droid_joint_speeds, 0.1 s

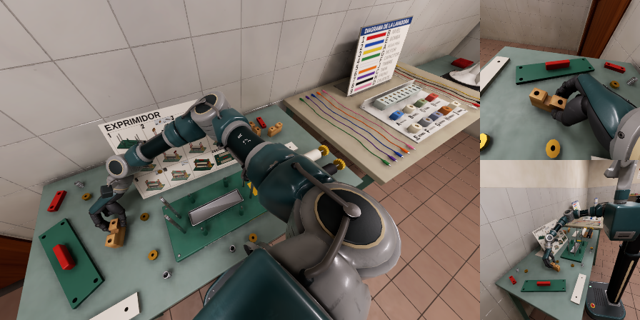R joints 82 15 -112 75 136 -34 -24, 499 150 41, -44 23 -87, 46 89 0, 19, tips 15 27 124, 24 61 125, 6 60 126, -10 40 63, -21 39 57. Torso joints 691. Base. Head -44 53. Camera 108 -53 603, 43 -41 -80, -69 -72 0

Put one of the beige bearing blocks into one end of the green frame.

[0.06, 0.02, 0.01, 0.05, -0.01, -0.01, 0.06, 0.96, 0.000, 0.000, 0.000, 0.000, 0.000, 0.000, 0.000, 0.000, 0.000, 0.000, 0.000, -0.014, 0.000, 0.000, 0.000, 0.000, 0.000, 0.000, 0.00, 0.00, 0.00]
